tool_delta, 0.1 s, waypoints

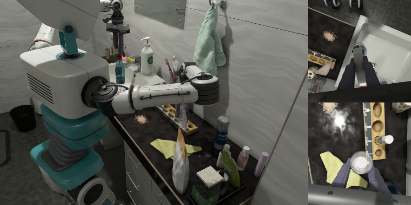R 162 628 922, -2 99 10, 95 -1 33, 41. L -192 424 1240, 0 100 -1, -88 0 48, 21. Base. Camera 778, 2 52 85, 100 -3 0

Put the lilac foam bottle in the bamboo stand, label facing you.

R549509506484505542496 L499501501500499499496 B500500500
